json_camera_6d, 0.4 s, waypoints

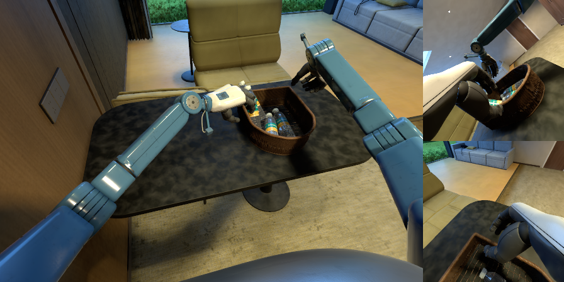R 440 -292 1074, -31 31 90, 92 -15 36, 46, tips 21 33 176, 30 100 178, 6 101 178, -18 101 173, -39 103 155. L 135 -113 912, 46 28 84, -77 60 22, 47, tips 21 -33 176, 30 -100 178, 6 -100 178, -18 -101 173, -39 -104 155. Camera 1516, 0 -70 -72
{"right": {"position": [0.440, -0.292, 1.074], "rotation": [-0.244, -0.940, 0.237, 0.920, -0.147, 0.363], "gripper": 0.046, "thumb": [0.021, 0.033, 0.176], "index": [0.030, 0.100, 0.178], "middle": [0.006, 0.101, 0.178], "ring": [-0.018, 0.101, 0.173], "little": [-0.039, 0.103, 0.155]}, "left": {"position": [0.135, -0.113, 0.912], "rotation": [0.441, 0.750, -0.493, -0.772, 0.597, 0.218], "gripper": 0.047, "thumb": [0.021, -0.033, 0.176], "index": [0.030, -0.100, 0.178], "middle": [0.006, -0.100, 0.178], "ring": [-0.018, -0.101, 0.173], "little": [-0.039, -0.104, 0.155]}}

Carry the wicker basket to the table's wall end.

{"right": {"position": [0.431, -0.285, 1.102], "rotation": [-0.260, -0.929, 0.264, 0.964, -0.267, 0.009], "gripper": 0.046, "thumb": [0.021, 0.033, 0.176], "index": [0.030, 0.100, 0.178], "middle": [0.006, 0.101, 0.178], "ring": [-0.018, 0.101, 0.173], "little": [-0.039, 0.103, 0.155]}, "left": {"position": [0.175, -0.124, 0.938], "rotation": [0.404, 0.877, -0.261, -0.892, 0.440, 0.100], "gripper": 0.046, "thumb": [0.022, -0.032, 0.176], "index": [0.030, -0.100, 0.178], "middle": [0.006, -0.100, 0.178], "ring": [-0.018, -0.101, 0.173], "little": [-0.039, -0.104, 0.155]}}
